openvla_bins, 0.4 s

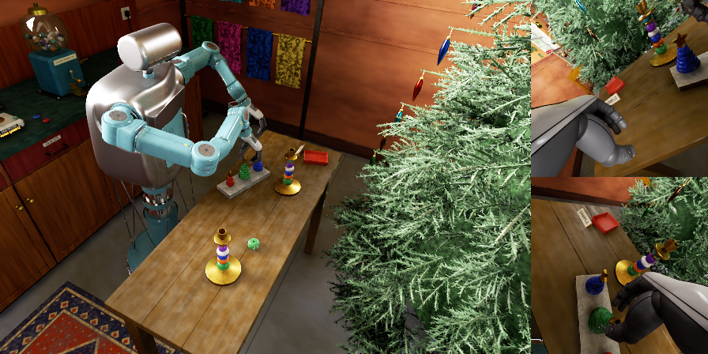R -81 -81 1459, -37 69 62, 92 35 15, 30, tips 11 23 125, 23 68 126, 7 68 125. L -54 -241 1694, -6 76 64, -98 -18 12, 30, tips 15 -24 124, 24 -69 126, 6 -69 125. Base. Camera 1010, 6 -76 -64

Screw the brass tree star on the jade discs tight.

123 125 124 123 158 91 75 129 129 128 128 128 128 128 128 128 128 128 128 128 128 128 79 128 128 128 128 128 128 128 128 128 128 128 128
